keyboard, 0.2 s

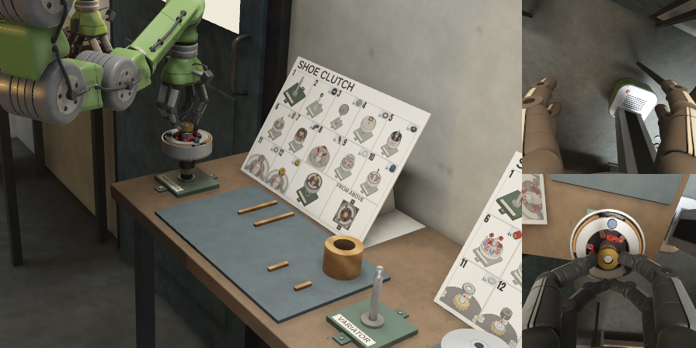R -143 613 1539, -2 100 -1, -69 -2 -72, 22, tips 18 -20 146, 18 18 146, -18 6 142, -18 -6 142. L -403 595 1816, 0 100 0, 82 0 -58, 126, tips 18 74 147, 18 -74 147, -18 -74 147, -18 74 147. Base. Camera 762, 2 43 90, 100 -5 0

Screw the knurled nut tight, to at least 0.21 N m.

R> d6 r1 w4 e24 x15
